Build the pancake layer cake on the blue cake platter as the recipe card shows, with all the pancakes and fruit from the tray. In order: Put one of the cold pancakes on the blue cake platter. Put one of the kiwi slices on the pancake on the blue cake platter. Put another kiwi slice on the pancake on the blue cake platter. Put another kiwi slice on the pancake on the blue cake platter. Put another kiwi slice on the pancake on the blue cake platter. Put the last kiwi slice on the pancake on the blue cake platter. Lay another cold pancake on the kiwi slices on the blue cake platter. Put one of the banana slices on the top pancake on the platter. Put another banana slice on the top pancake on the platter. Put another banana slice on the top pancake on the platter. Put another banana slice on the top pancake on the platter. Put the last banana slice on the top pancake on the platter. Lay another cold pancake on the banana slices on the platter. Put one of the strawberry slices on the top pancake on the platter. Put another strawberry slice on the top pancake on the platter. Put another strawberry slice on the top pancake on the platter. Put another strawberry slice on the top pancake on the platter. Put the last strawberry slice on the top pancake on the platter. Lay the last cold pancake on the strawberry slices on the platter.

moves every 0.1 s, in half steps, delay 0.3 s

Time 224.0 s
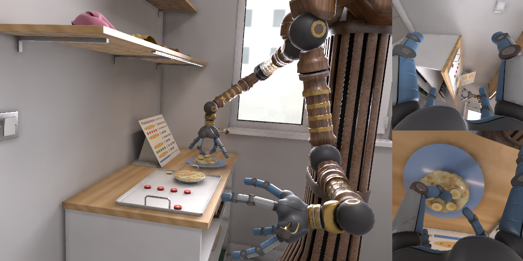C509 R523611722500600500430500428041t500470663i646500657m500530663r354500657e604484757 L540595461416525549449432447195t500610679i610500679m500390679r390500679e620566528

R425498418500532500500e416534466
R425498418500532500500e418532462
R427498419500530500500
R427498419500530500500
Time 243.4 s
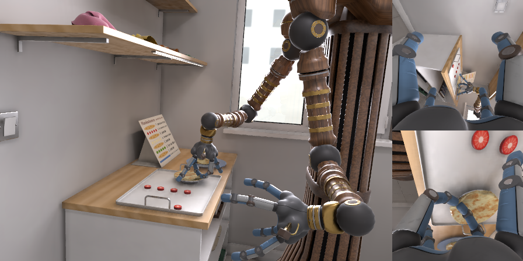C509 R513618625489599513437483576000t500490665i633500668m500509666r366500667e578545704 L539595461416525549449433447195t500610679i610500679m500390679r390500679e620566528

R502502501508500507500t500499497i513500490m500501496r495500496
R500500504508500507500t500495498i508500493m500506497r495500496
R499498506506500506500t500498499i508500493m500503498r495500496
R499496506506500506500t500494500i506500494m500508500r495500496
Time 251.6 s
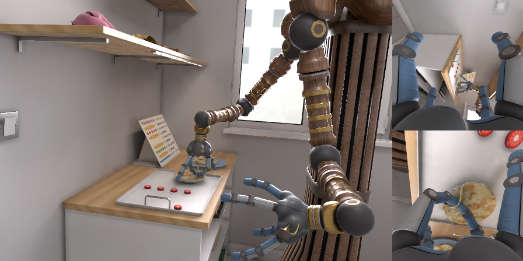C509 R508618634495600504424494565000t500489666i636500666m500508666r364500666e574537713 L539595461416525549449432447195t500610679i610500679m500390679r390500679e620566528

R486440513i496500502r504500502e483478513
R494470506498500499500i497500502r503500502
hold
hold
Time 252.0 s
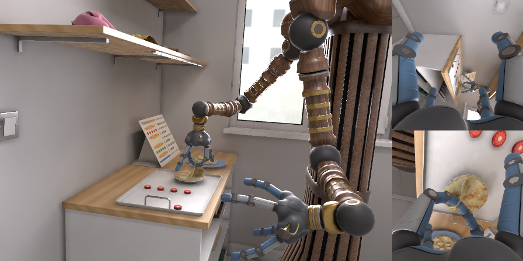C509 R506607636497600502424497565000t500489666i631500669m500508666r369500669e571533717 L539595461416525549449432447195t500610679i610500679m500390679r390500679e620566528

hold
hold
hold
R493468508499502497500
R484436516498502496500
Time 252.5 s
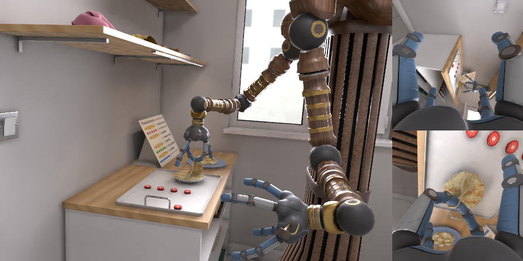C509 R505601637498600501424498565000t500489666i627500672m500508666r373500672e571532717 L539595461416525549449432447195t500610679i610500679m500390679r390500679e620566528

R482422520e478468515
R483420518e475466516
R485418514e468456519
R487420511e459436527
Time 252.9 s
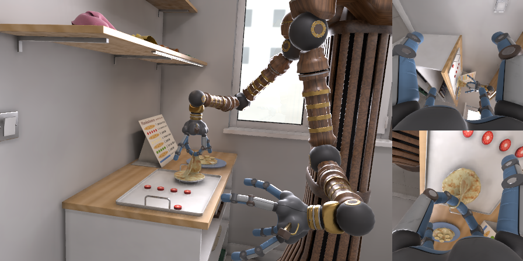C509 R502593639500600500425500566000t500489666i627500672m500508666r373500672e569530718 L539595461416525549449432447195t500610679i610500679m500390679r390500679e620566528

R490420510e457424531
R492420509e457416531
R492422509499500497500e464418528
R493426512498500496500e471418527
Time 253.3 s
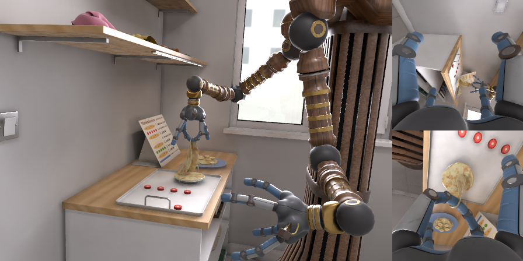C509 R499575642500600500425500566000t500489666i627500672m500508666r373500672e563519723 L539595461416525549449432447195t500610679i610500679m500390679r390500679e620566528

R506440522e494436531
R520454537e519460536
R535460552498500499500
R541464561e549460551
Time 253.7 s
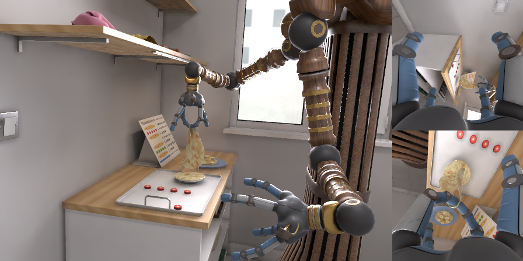C509 R497559644501600499425501566000t500489666i627500672m500508666r373500672e555501730 L539595461416525549449432447195t500610679i610500679m500390679r390500679e620566528

R547474571499500497500e559444559
R550484577e575458559
R553492581499500497500e589482551
R554498579e593492544
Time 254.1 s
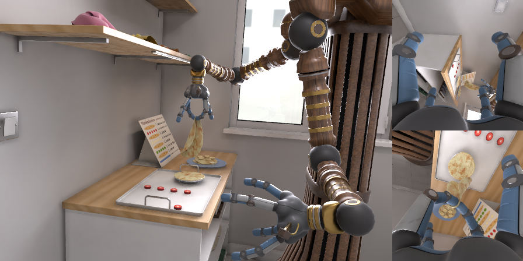C509 R504551656501600499425502566000t500489666i627500672m500508666r373500672e563493739 L539595461416525549449432447195t500610679i610500679m500390679r390500679e620566528

R554500579499500497500e596492538
R552498578e594490533
R552498578e597492528
R552498578499500497500e597488523
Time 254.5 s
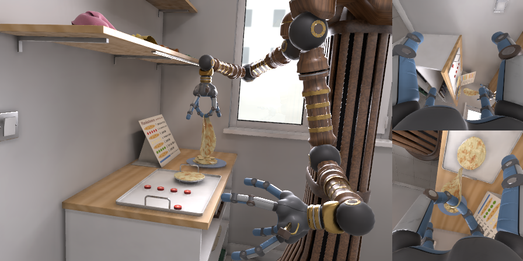C509 R514550671502600498425503566000t500489666i627500672m500508666r373500672e582487750 L539595461416525549449432447195t500610679i610500679m500390679r390500679e620566528

R554498579e597482519
R553498576
R550502574
R547504571501500498500
